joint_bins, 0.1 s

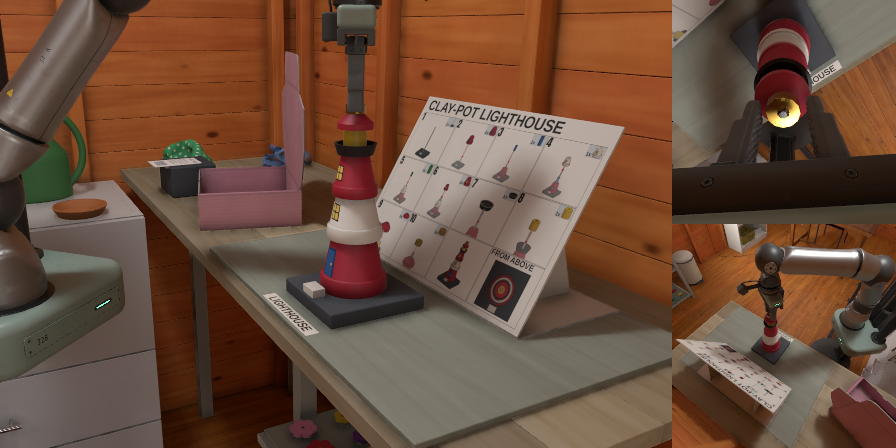R joints -43 32 -52 64 25 94 -19, 577 131 298, 0 0 -100, 29 -96 0, 36. Torso joints 448. Base. Camera 838 -707 392, -31 91 -29, 95 33 1

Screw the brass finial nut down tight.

131 126 134 128 125 127 91 83 128 128 128 128
